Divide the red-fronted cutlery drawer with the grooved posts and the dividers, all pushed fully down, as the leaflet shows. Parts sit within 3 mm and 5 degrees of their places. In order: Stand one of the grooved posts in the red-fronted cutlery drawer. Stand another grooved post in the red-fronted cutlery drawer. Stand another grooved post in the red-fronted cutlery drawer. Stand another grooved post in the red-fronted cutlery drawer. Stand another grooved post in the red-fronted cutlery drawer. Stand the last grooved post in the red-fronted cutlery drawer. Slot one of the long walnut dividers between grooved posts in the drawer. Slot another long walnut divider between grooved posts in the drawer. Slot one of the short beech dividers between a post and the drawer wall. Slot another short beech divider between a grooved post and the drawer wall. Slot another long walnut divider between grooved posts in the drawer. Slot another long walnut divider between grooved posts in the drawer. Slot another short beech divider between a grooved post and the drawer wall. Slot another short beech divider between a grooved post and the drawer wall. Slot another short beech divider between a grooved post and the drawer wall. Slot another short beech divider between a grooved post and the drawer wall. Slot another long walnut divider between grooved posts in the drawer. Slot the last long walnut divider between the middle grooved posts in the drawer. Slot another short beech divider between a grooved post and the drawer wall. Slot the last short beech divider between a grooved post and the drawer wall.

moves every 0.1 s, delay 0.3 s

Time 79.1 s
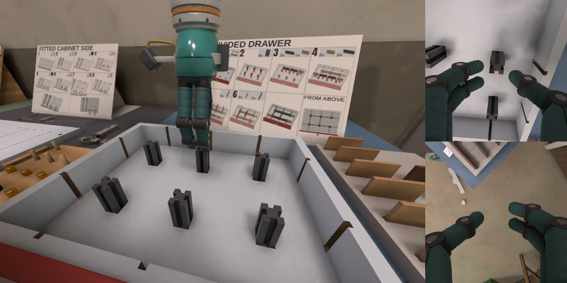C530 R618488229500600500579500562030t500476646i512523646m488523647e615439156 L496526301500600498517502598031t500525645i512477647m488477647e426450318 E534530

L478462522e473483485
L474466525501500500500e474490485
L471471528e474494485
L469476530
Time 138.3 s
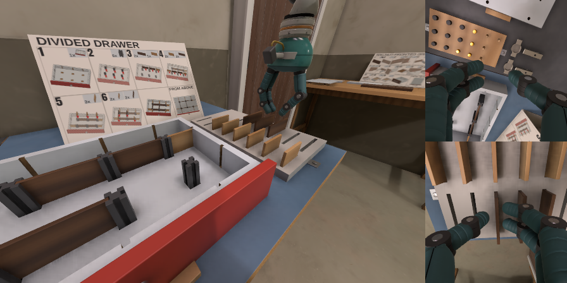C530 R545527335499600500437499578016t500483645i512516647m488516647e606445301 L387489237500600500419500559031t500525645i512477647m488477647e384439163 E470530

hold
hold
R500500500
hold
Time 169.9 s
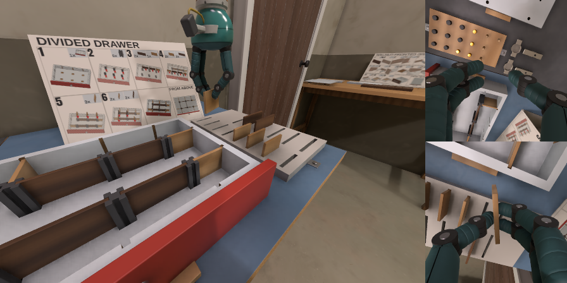C530 R500515333499600500410499543000t500491645i512508646m488508646e572444314 L386489237500600500419500559031t500525645i512477647m488477647e384438163 E470530

R464496480501482501500
R464496480501482501500e468499497
R464497480500481501500e467500496
R463497481500481501500e466501495
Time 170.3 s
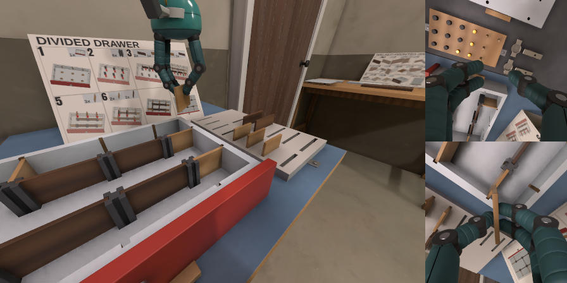C530 R484512324498600500401498516000t500491645i512508646m488508646e559443314 L386489237500600500419500559031t500525645i512477647m488477647e384438163 E470530

R464500480500482501500e466504494
R464501480500482501500e466505492
R464505481500482501500e466507490
R466511481500482501500
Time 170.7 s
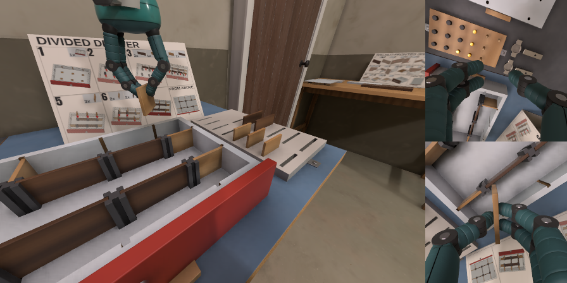C530 R467511316497600500401497488000t500491645i512508646m488508646e544443313 L386489237500600499419501559031t500525645i512477647m488477647e384438163 E470530

R472516485500481501500
R479521489500481501500
R488520494500482501500
R495515497500483501500
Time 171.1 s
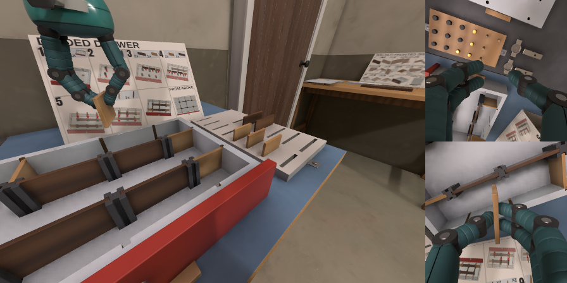C530 R452514307496600498408496461000t500491645i512508646m488508646e529446309 L387489237500600500419500559031t500525645i512477647m488477647e384439163 E470530

R499508499500489501500
hold
hold
hold
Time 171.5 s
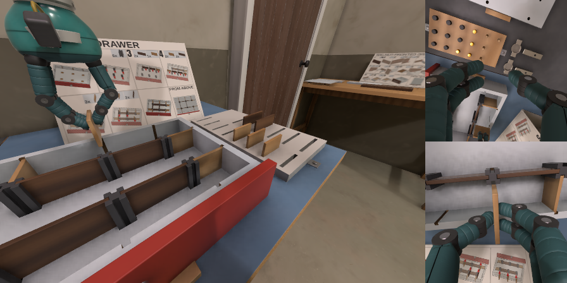C530 R448522305496600497422495438000t500491645i512508646m488508646e523453307 L387489237500600500419500559031t500525645i512477647m488477647e384438163 E470530

hold
R500502500
R501503500
R501503500
R500503500
R500503499
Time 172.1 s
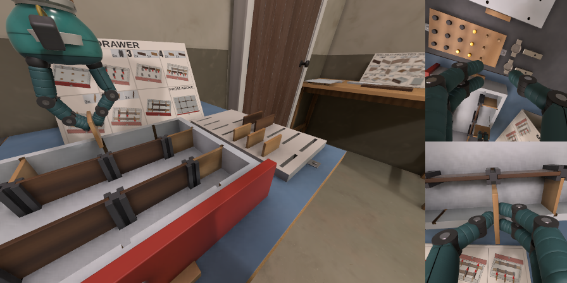C530 R448522305495600497422495437000t500491645i512508646m488508646e523454307 L386489237500600500419500559031t500525645i512477647m488477647e384439163 E470530

R500502499
R500502500
R500502501
R500502500
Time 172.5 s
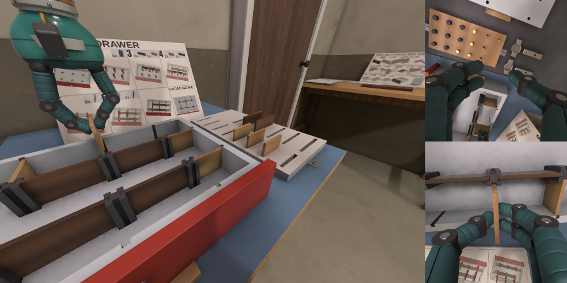C530 R448523305496600497422495437000t500491645i512508646m488508646e523454307 L386489237500600500419500559031t500525645i512477647m488477647e384438163 E470530

R500502500
R500503500
hold
R500502500
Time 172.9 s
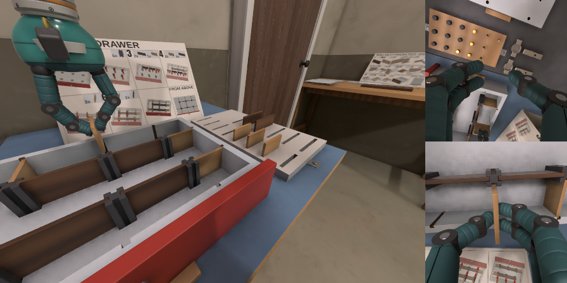C530 R448524305495600497422495437000t500491645i512508646m488508646e523455307 L387489237500600500419500559031t500525645i512477647m488477647e384438163 E470530

R500502500
R500501500499500499500
R500500500
R500500500500500500500
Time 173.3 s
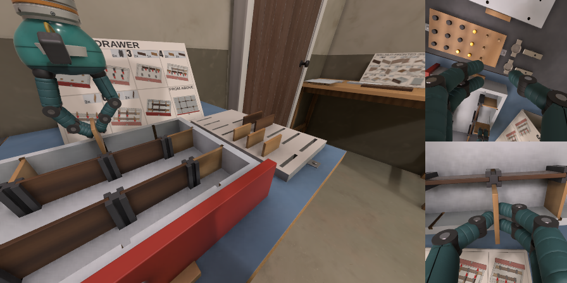C530 R448525305495600497422495437000t500491645i512508646m488508646e523455307 L387489237500600500419500559031t500525645i512477647m488477647e384439163 E470530

hold
R500501500
R500507500e499500500
R500515500
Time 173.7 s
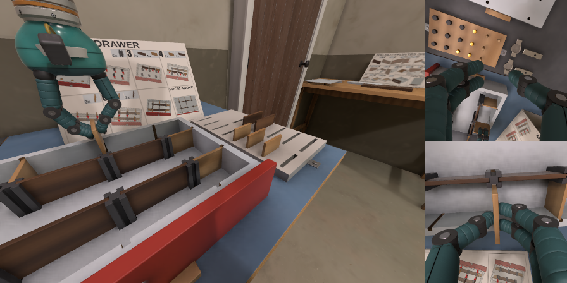C530 R448526305496600496422495437000t500491645i512508646m488508646e523456307 L387489237500600500419500559031t500525645i512477647m488477647e384438163 E470530

R500518500
R500519500
R500517499
R500513499
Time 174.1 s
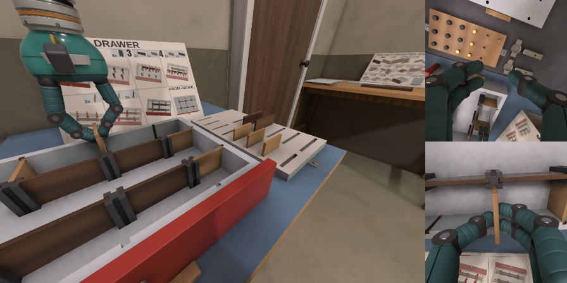C530 R448529305496600497422495437000t500491645i512508646m488508646e523457307 L386489237500600500419500559031t500525645i512477647m488477647e384438163 E470530

R500509500
R500506500
R500503501
R500502500
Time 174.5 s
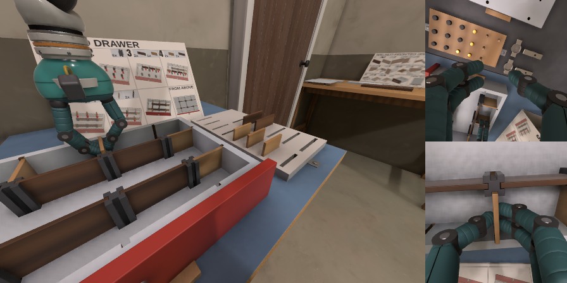C530 R448536305496600497422495437000t500491645i512508646m488508646e522461307 L386489237500600500419500559031t500525645i512477647m488477647e384438163 E470530

R500502500
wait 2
R500501500t500511495i500491496m500491496
Rt500499500i500499500m500499500
R500500500t500499500i500501500m500501500
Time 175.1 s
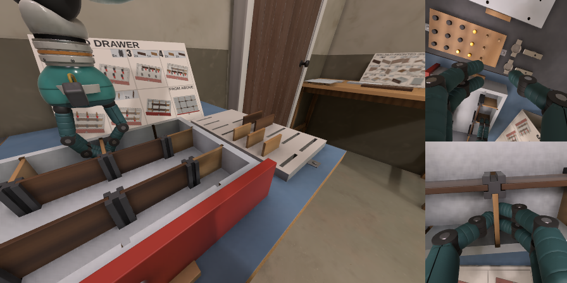C530 R448537305496600497422495438000t500491645i512508646m488508646e522462307 L386489237500600500419500559031t500525645i512477647m488477647e384438163 E470530

Rt500498500i500503500m500503500
Rt500497500i500504500m500504500
Ri500504500m500504500
hold
R500498500t500498500i500502500m500502500
R500490500
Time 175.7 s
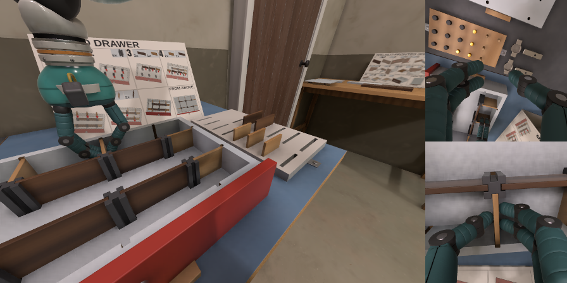C530 R448537305496600497422495438006t500488645i512511646m488511646e522462307 L386489237500600500419500559031t500525645i512477647m488477647e384438163 E470530

R501480501500502500500t500498500i500501500m500501500
R508473504500509500500e510480503
R517471506500515500500t500498500i500502500m500502500
R526475510500518499500
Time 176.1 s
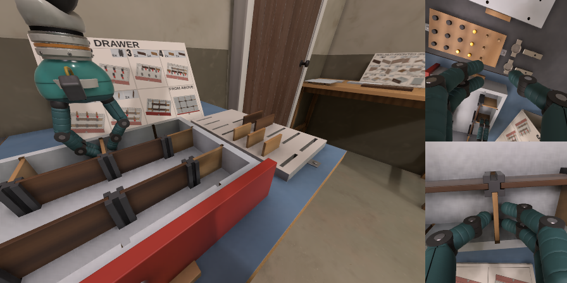C530 R448534305496600497422495438012t500485645i512514647m488514647e522461307 L387489237500600500419500559031t500525645i512477647m488477647e384438163 E470530

R533483512500519499500i500501500
R536488514500519499500
R537491514500518499500e535487508
R538495514500518499500e535488506
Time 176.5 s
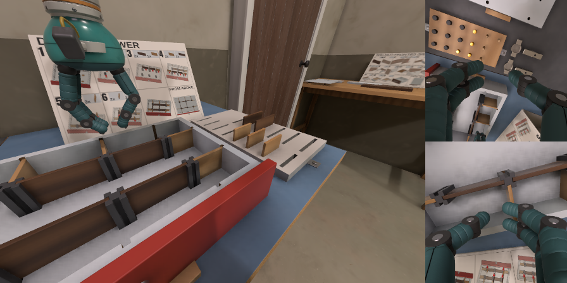C530 R457523308496600498410496457015t500483645i512516647m488516647e530452310 L386489237500600500419500559031t500525645i512477647m488477647e384438163 E470530

R538496514500519499500
R538497515500519499500
R538499515500518499500
R538499514499518499500
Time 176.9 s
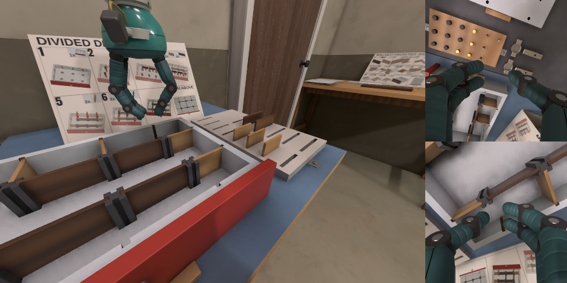C530 R473520314496600500401496484016t500483645i512516647m488516647e546447314 L387489237500600500419500559031t500525645i512477647m488477647e384439163 E470530

R538499514499518499500
R538499514500518499500e533495497
R538500515500518499500e532494495
R538502515500518499500e532497494
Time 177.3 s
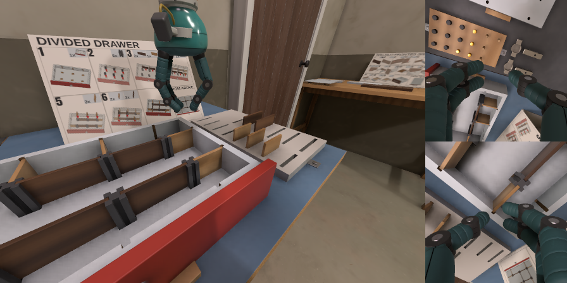C530 R490519320497600500401497512016t500483645i512516647m488516647e562445315 L386489237500600500419500559031t500525645i512477647m488477647e384438163 E470530

R537505514500519499500e531499493
R537510514499519499500e529501493
R534513514499518499500
R529519511500518499500
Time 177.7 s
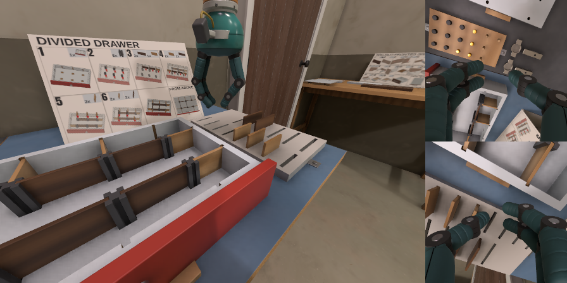C530 R507519327498600501408498539016t500483645i512516647m488516647e577443313 L387489237500600500419500559031t500525645i512477647m488477647e384439163 E470530

R521521508500518500500
R512519504500518500500
R505515502500517499500
R501508501500511499500
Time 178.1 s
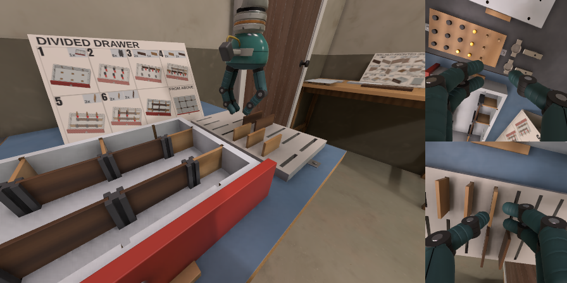C530 R521526332499600500423499564016t500483645i512516647m488516647e587445310 L386489237500600500419500559031t500525645i512477647m488477647e384438163 E470530

hold
R499500500
hold
hold
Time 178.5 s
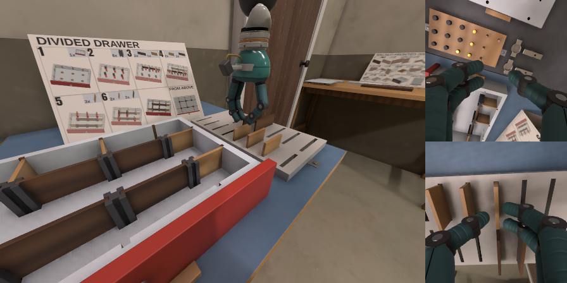C530 R523531333500600500437500578016t500483645i512516647m488516647e589448311 L386489237500600500419500559031t500525645i512477647m488477647e384438163 E470530

hold
R500504500
R500509500499500501500
R500514500
R500516500t500503500i500496500m500496500
R500513500t500504500i500495500m500495500
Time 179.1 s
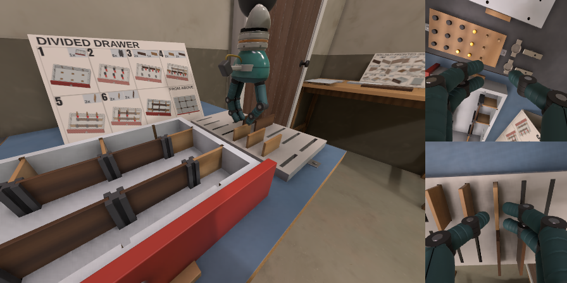C530 R523532333500600500437500578016t500483645i512516647m488516647e588448311 L386489237500600500419500559031t500525645i512477647m488477647e384438163 E470530

R500508500i500495500m500495500
Rt500504500i500495500m500495500
Rt500504500i500495500m500495500
R500500500t500504500i500495500m500495500
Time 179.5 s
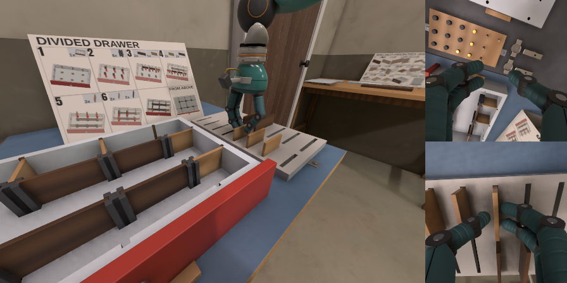C530 R523538333499600499437500578011t500485645i512513647m488514647e588451312 L387489237500600500419500559031t500525645i512477647m488477647e384438163 E470530

Rt500499500i500499500m500497500
R500499500t500508497i500493497m500494497
R500490500500499500500t500516492i500487494m500488494
R500480500500497500500t500523487i500483491m500483491
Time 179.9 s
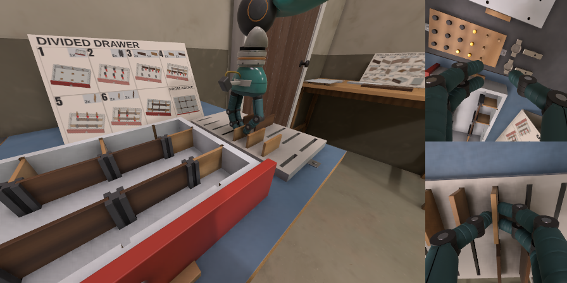C530 R523539333499600499437500578003t500488646i512509647m488509647e587451312 L387489237500600500419500559031t500525645i512477647m488477647e384438163 E470530

R497472499500491500500i500483491e502485496
R494468499500485500500i500482491m500483492
R488468498500483500500t500521489
R483471497500482500500
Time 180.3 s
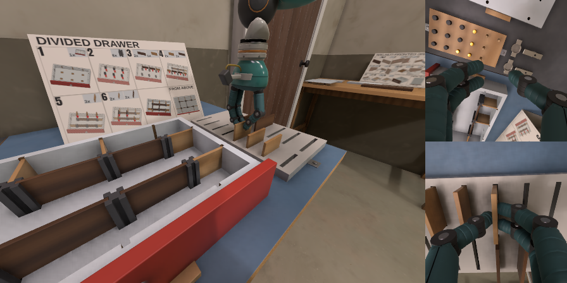C530 R523535333499600499436500577000t500490645i512508647m488507646e588449311 L387489237500600500419500559031t500525645i512477647m488477647e384438163 E470530

R478474495501481500500
R475477495501481500500
R473480494500482500500
R471483494500482501500
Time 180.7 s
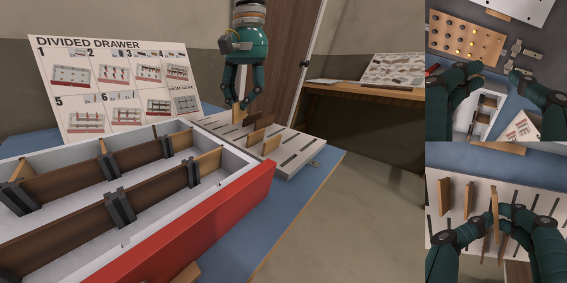C530 R518521332499600500419500558000t500491644i512508646m488508646e586444310 L386489237500600500419500559031t500525645i512477647m488477647e384438163 E470530

R470485494500482501500
R469487494500482501500e473494503
R468489493500482501500
R467491493500482501500
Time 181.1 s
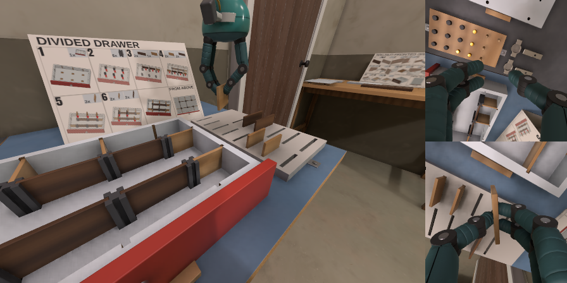C530 R506512329498600500406498533000t500491644i512508646m488508646e578442312 L386489237500600500419500559031t500525645i512477647m488477647e384438163 E470530

R467493493500481501500
R467496493500481500500
R467500493500482501500
R468506493500482501500
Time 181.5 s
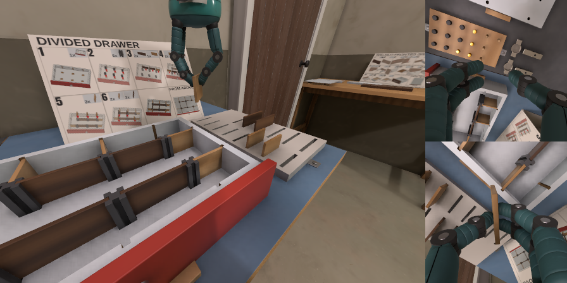C530 R492507326497600499400497506000t500491644i512508646m488508646e566440314 L387489237500600500419500559031t500525645i512477647m488477647e384438163 E470530

R471514494500482501500e472508499
R476521495500482501500
R483526497500482501500
R490528498500482501500
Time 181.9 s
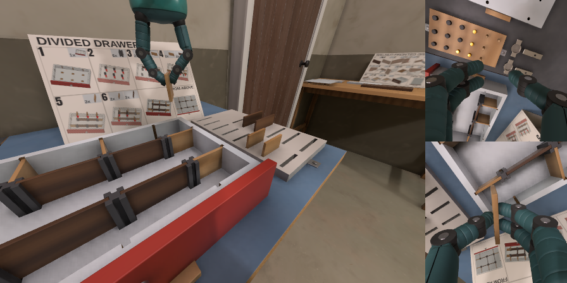C530 R478507323497600498403496477000t500491644i512508646m488508646e552443314 L387489237500600500419500559031t500525645i512477647m488477647e384438163 E470530

R496523499500481501500
R499516500500483501500
R500508500500490501500
hold
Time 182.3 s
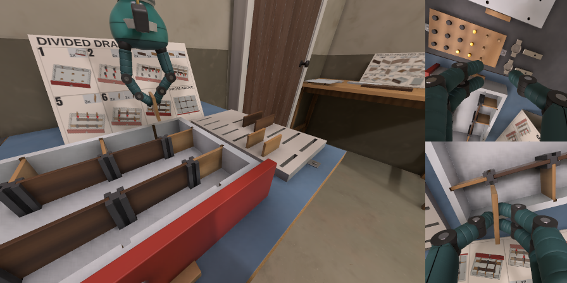C530 R470518322497600497413495451000t500491644i512508646m488508646e544449314 L386489237500600500419500559031t500525645i512477647m488477647e384439163 E470530

hold
R500500500500500500500
R500502500499500501500t500520490m500482491
R500504499498501503500
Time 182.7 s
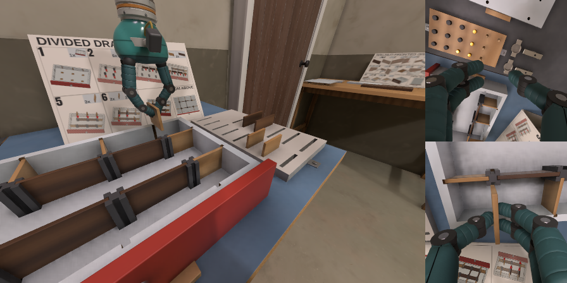C530 R469522322496600496422495438000t500491644i512508646m488508646e544453315 L387489237500600500419500559031t500525645i512477647m488477647e384438163 E470530

R501504499
R501503500
R500502500
R500503500
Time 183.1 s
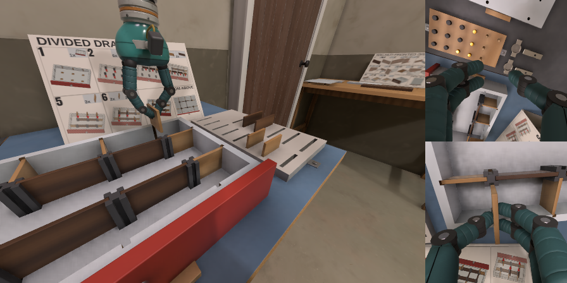C530 R469523321493600495422491438000t500491644i512508646m488508646e545454315 L386489237500600500419500559031t500525645i512477647m488477647e384439163 E470530

R500503500
R500502500
R500502500
R500502500
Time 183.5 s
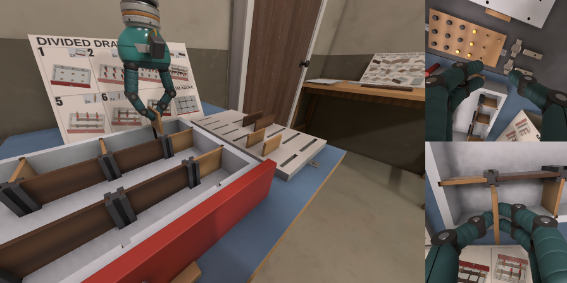C530 R469524322493600495422491438000t500491644i512508646m488508646e546454315 L386489237500600500419500559031t500525645i512477647m488477647e384439163 E470530

R500502500
R500502500
hold
hold
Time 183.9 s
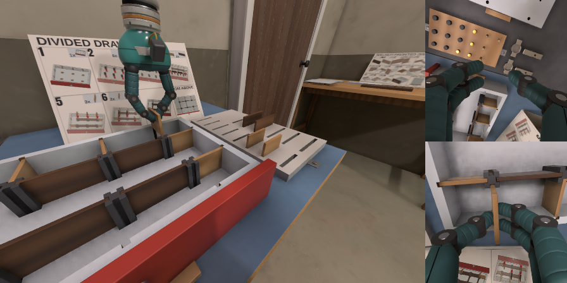C530 R469525322493600495422491438000t500491644i512508646m488508646e545455315 L387489237500600500419500559031t500525645i512477647m488477647e384439163 E470530

hold
R500507500
R500515500e498504500
R500519500
R500518500
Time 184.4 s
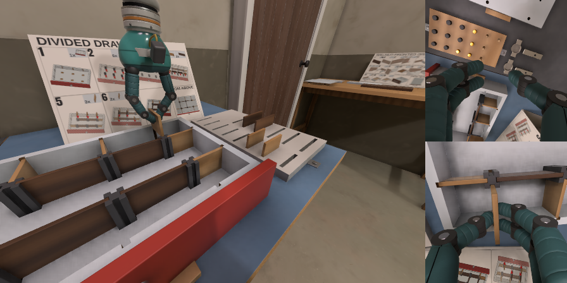C530 R469526322493600495422491438000t500491644i512508646m488508646e545455315 L387489237500600500419500559031t500525645i512477647m488477647e384439163 E470530

R500518500
R500514500
R500509500
R500505500
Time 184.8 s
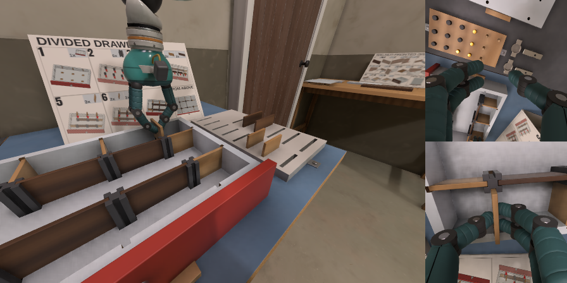C530 R469532321493600495422491438000t500491644i512508646m488508646e545458315 L386489237500600500419500559031t500525645i512477647m488477647e384439163 E470530

R500503500
R500502500
hold
hold
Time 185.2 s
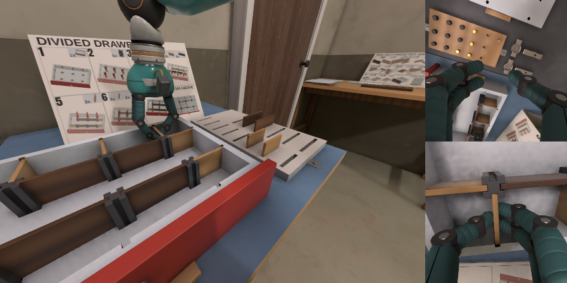C530 R469537322493600495422491438000t500491644i512508646m488508646e544461315 L387489237500600500419500559031t500525645i512477647m488477647e384439163 E470530

Rt500510495i500491496m500490496
R500501500t500500501i500499500m500499500
Rt500499500i500501500m500501500
Rt500498500i500503500m500503500
Rt500497499i500504499m500504499
Rt500497500i500504500m500504500
R500499500t500497500m500504500
R500497500t500499500i500503500
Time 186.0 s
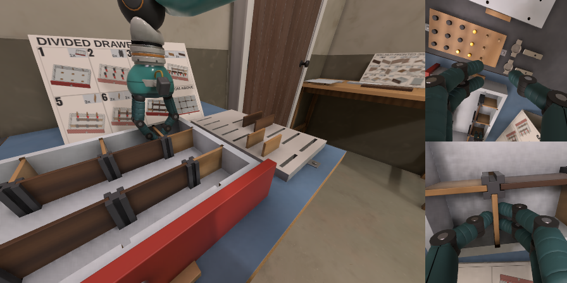C530 R469538322493600495422491438004t500488645i512510647m488510647e544461316 L387489237500600500419500559031t500525645i512477647m488477647e384439163 E470530

R500489500t500499500m500502500
R501480500500502500500
R507472504500509500500
R515469508500515499500t500498500i500502500m500501500e516478501
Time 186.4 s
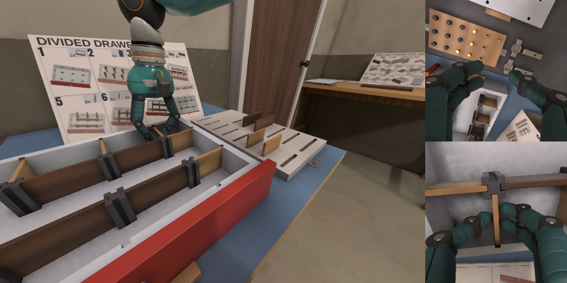C530 R469537322493600495422491438011t500485645i512513647m488514647e544461316 L387489237500600500419500559031t500525645i512477647m488477647e384438163 E470530

R523472512500518499500m500501500
R529478516500518499500m500501500
R533483518501518499500
R534487519501519499500
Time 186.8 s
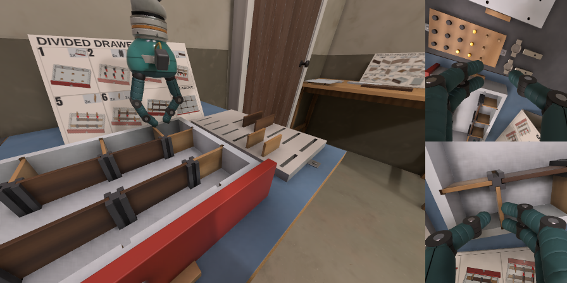C530 R473526323493600496415492449013t500484645i512515646m488515647e548454316 L386489237500600500419500559031t500525645i512477647m488477647e384438163 E470530

R534490519500519499500
R535491519499518498500e527491496
R536493519500518498500e526491495
R535493520500518499500e526494495
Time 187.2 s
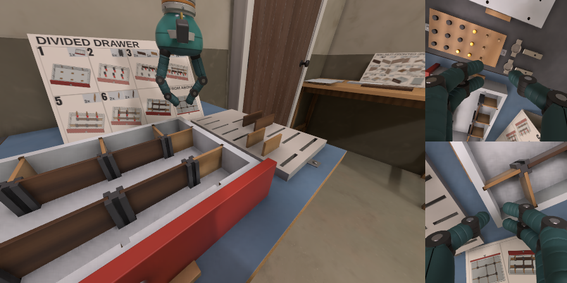C530 R486518331493600499404493475016t500483645i512516646m488516647e562448316 L386488237500600500419500559031t500525645i512477647m488477647e384438163 E470530

R535495519500518499500e525497495
R535495520500518499500e523497495
R536497520500518499500e522497494
R536500519500519498500
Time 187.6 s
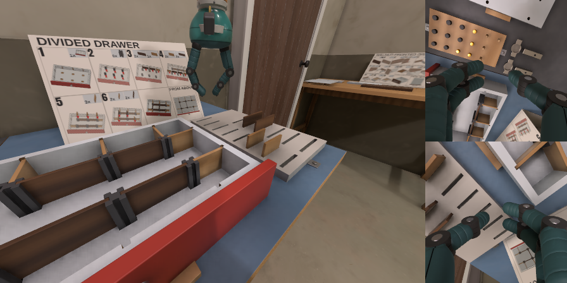C530 R502515339495600500400495502016t500483645i512516646m488516647e574446314 L387489237500600500419500559031t500525645i512477647m488477647e384439163 E470530

R535503519500519498500
R534511519499518499500
R531518518499518499500
R526524514500518499500
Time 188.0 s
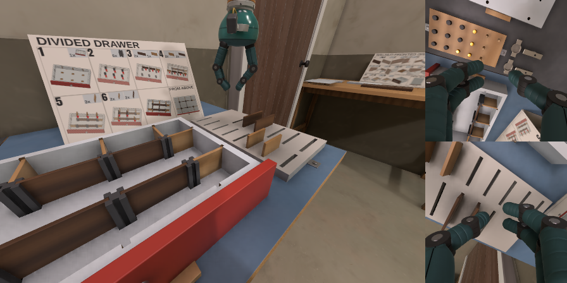C530 R518513347497600501405496530016t500483645i512516646m488516647e584445311 L387489237500600500419500559031t500525645i512477647m488477647e384438162 E470530

R518529510500518499500
R511530506500518499500
R505524503500518499500e496505503
R501516501500517499500
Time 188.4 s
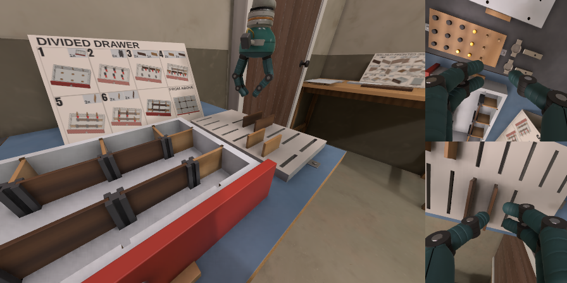C530 R531521355498600501417498555016t500483645i512516646m488516647e590448310 L387489237500600500419500559031t500525645i512477647m488477647e384439163 E470530

R499507500500511500500
hold
hold
hold
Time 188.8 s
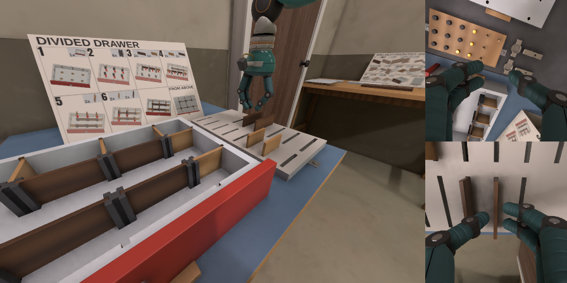C530 R534531357500600500435500576016t500483645i512516646m488516647e589451311 L386489237500600500419500559031t500525645i512477647m488477647e384438163 E470530

R501505499499499500500
R502509499
R501514500
R500516500t500503500i500496500m500496500
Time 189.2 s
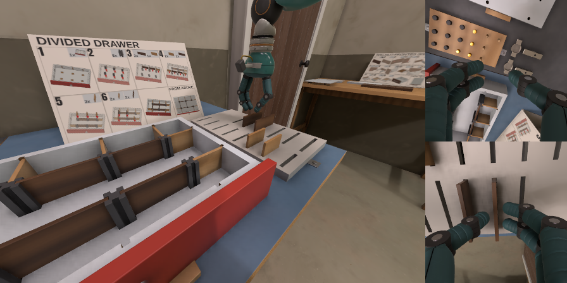C530 R534531357500600500437500578016t500483645i512516646m488516647e589451311 L386489237500600500419500559031t500525645i512477647m488477647e384438163 E470530

R500513500m500495500
R500507500t500504501i500496500m500495500
R500503500t500504501i500495500m500495500
Rt500504500m500495500
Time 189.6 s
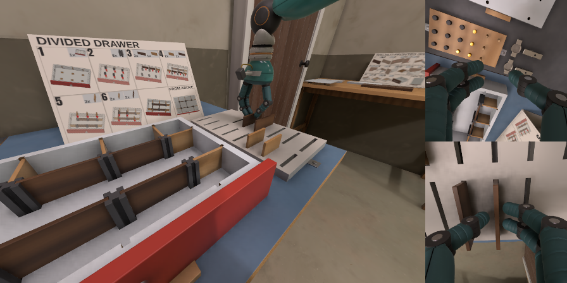C530 R535537356500600499437501577015t500483645i512516646m488515647e588453312 L386489237500600500419500559031t500525645i512477647m488477647e384438163 E470530

Rt500505500i500495500m500495500
Rt500501500i500495500m500499500
R500499500t500502499i500499500m500498499
R500490500t500510495i500494497m500492496
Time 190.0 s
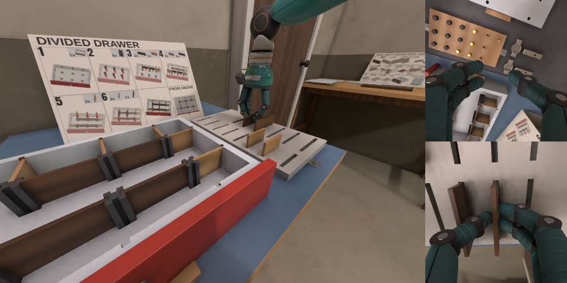C530 R535539356500600499437500577006t500488646i512511646m488510647e588454312 L387489237500600500419500559031t500525645i512477647m488477647e384438163 E470530

R499479499500498500500t500519490i500488493m500485493
R493470493500493500500t500523487i500483491m500481491
R485467485500487500500
R475471476500484500500e497485498
